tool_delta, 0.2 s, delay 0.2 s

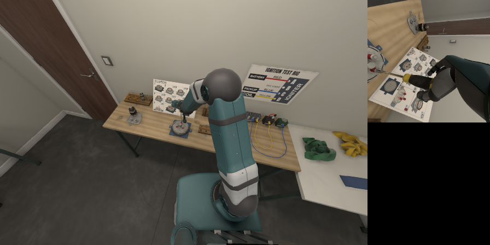R -23 649 624, 31 71 63, -90 0 44, 35, tips 15 13 124, 15 81 125, 6 44 75. Base. Head 1 54. Camera 925, 0 81 59, 100 0 0

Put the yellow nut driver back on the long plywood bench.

R505500506499497499501t500500500i500501500m500500500 B500500500 E499500
